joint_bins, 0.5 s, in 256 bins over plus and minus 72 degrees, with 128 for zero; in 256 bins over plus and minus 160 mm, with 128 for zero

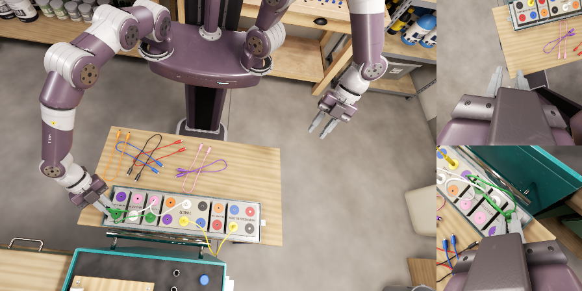R joints 21 66 11 64 -121 -43 62, 617 -265 83, 38 48 -79, 77 -63 -1, 11. L joints 52 0 26 113 41 43 -109, 341 386 290, 42 -20 -89, -43 -90 0, 30. Torso joints 818. Base. Camera 706 28 873, -42 6 -90, -8 99 11

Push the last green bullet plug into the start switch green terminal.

128 128 128 128 129 128 127 1 128 128 128 128 128 128 128 83 128 128 128 128
